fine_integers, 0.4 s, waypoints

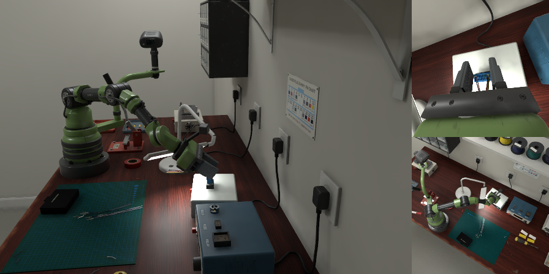R 543 84 118, 61 53 -58, 61 -79 -7, 33. Camera 1152 -668 543, -61 73 -32, 77 64 -2
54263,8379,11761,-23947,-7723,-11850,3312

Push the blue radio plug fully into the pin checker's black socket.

54260,8400,11462,-23947,-7727,-11846,47
